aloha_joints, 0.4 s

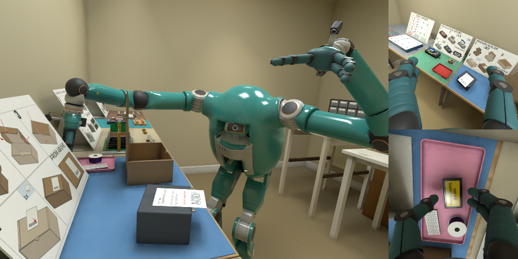R joints 102 58 -49 46 -111 93 -55, 702 -403 56, 15 -8 -98, -46 -89 1, 56, tips 0 -38 145, 12 35 147, -12 35 147. L joints 65 80 23 126 -112 85 -45, 529 316 384, 94 -19 -29, -14 -98 16, 126, tips 0 75 145, 12 -74 147, -12 -74 147. Torso joints 353. Base. Camera 1068 376 325, -82 -53 -20, -55 83 7
[1.137, 1.392, 0.409, 2.204, -1.950, 1.486, -0.781, 1.00, 0.000, 0.075, 0.145, 0.012, -0.074, 0.147, -0.012, -0.074, 0.147, 1.789, 1.016, -0.852, 0.805, -1.941, 1.622, -0.959, 0.44, 0.000, -0.038, 0.145, 0.012, 0.035, 0.147, -0.012, 0.035, 0.147, 0.353, 0.000, 0.000, 0.000]

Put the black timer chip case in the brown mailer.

[1.137, 1.391, 0.409, 2.204, -1.950, 1.486, -0.781, 1.00, 0.000, 0.075, 0.145, 0.012, -0.074, 0.147, -0.012, -0.074, 0.147, 1.778, 1.016, -0.852, 0.814, -1.940, 1.612, -0.953, 0.45, 0.000, -0.038, 0.146, 0.012, 0.036, 0.147, -0.012, 0.036, 0.147, 0.353, 0.000, 0.000, 0.000]
